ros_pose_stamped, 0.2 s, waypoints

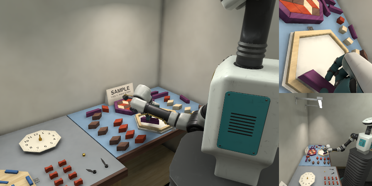R 397 -486 61, -17 0 -99, 4 -100 -1, 7, tips 17 31 107, 18 61 108, 6 45 63, -10 43 56, -22 41 51. Base. Camera 30 646 730, 33 -86 -39, -93 -37 2
pose: {position: {x: 0.3970, y: -0.4863, z: 0.0611}, orientation: {x: -0.996, y: -0.020, z: 0.084, w: 0.003}}
gripper: {position: 0.0072}
thumb: {thumb_x: 0.0172, thumb_y: 0.0311, thumb_z: 0.1067}
index: {index_x: 0.0179, index_y: 0.0614, index_z: 0.1080}
middle: {middle_x: 0.0064, middle_y: 0.0452, middle_z: 0.0626}
ring: {ring_x: -0.0103, ring_y: 0.0430, ring_z: 0.0557}
little: {little_x: -0.0218, little_y: 0.0413, little_z: 0.0508}
base: {forward: 0.0000, left: 0.0000, turn_left: 0.000}

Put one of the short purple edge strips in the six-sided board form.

pose: {position: {x: 0.3921, y: -0.4904, z: 0.0571}, orientation: {x: -0.997, y: -0.017, z: 0.068, w: 0.021}}
gripper: {position: 0.0000}
thumb: {thumb_x: 0.0166, thumb_y: 0.0352, thumb_z: 0.1045}
index: {index_x: 0.0189, index_y: 0.0545, index_z: 0.1041}
middle: {middle_x: 0.0064, middle_y: 0.0448, middle_z: 0.0628}
ring: {ring_x: -0.0101, ring_y: 0.0425, ring_z: 0.0557}
little: {little_x: -0.0212, little_y: 0.0409, little_z: 0.0516}
base: {forward: 0.0001, left: 0.0007, turn_left: -0.001}
